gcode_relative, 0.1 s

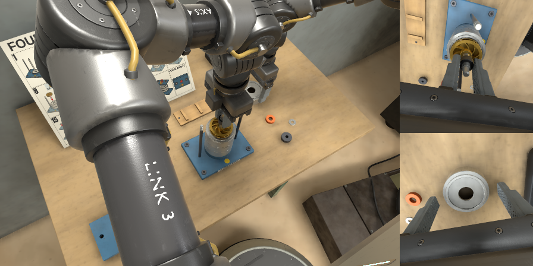R 592 -189 46, 0 0 -100, 100 1 0, 95. L 480 -1 166, 0 0 -100, -100 0 0, 21. Camera 200 243 739, 41 -27 -87, -50 -87 3

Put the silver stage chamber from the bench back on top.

T1 G91 G1 X-0.4 Y0.5 Z-7.2 A-0.2 B0.1 C-0.1 S95.1
T2 G91 G1 X0.1 Y0.2 Z-5.1 A0.0 B0.0 C0.0 S9.5
